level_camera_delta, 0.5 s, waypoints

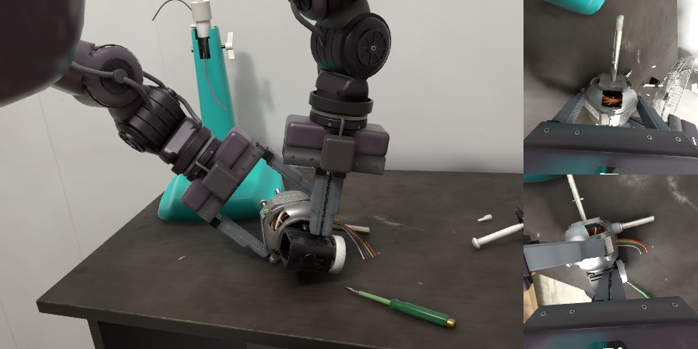R 35 311 598, -23 97 -7, 97 23 -2, 2. L -9 326 648, 72 69 -11, 69 -71 11, 89. Camera 1127, -4 37 93, 99 11 0

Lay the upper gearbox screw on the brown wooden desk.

R502494496500500500503 L498509497500500501490
